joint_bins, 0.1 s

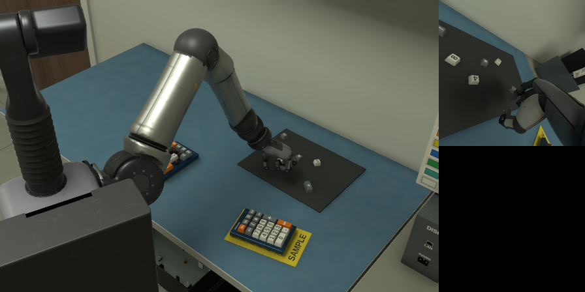R joints 153 38 -56 108 97 29 -45, 184 -594 846, -2 -3 -100, -53 -85 3, 8, tips 15 25 90, 15 54 92, 6 37 62, -8 34 55. Torso joints 721. Base. Camera -682 65 1787, 68 -38 -62, -48 -88 1

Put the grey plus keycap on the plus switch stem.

123 134 120 122 111 114 137 27 128 128 128 128 128 128 128 128 128 128 128 128 128 128 128 128
